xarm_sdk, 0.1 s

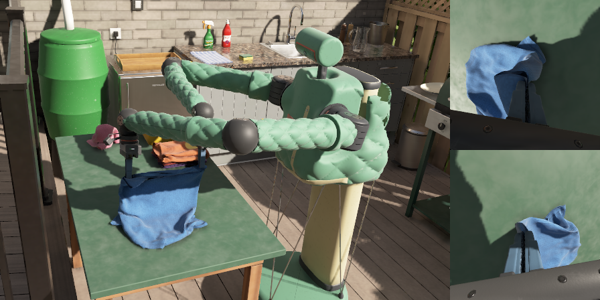R 577 -15 974, 10 29 -95, 0 96 29, 3. L 874 -18 975, 11 29 -95, -1 -96 -29, 3. Base. Camera 1232 1521 1856, -40 -81 -44, -91 41 7
right.set_servo_cartesian([577.1, -15.4, 973.5, 162.9, 5.5, 178.3])
right.set_gripper_position(25)
left.set_servo_cartesian([874.0, -17.8, 974.9, -163.1, -5.7, -2.2])
left.set_gripper_position(21)
base.move(0.0, 0.0, 0.0)

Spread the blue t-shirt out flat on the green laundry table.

right.set_servo_cartesian([577.0, -48.6, 945.2, 161.1, 4.0, 178.7])
right.set_gripper_position(47)
left.set_servo_cartesian([872.9, -51.2, 947.3, -161.2, -4.6, -1.8])
left.set_gripper_position(8)
base.move(0.0, 0.1, 0.0)
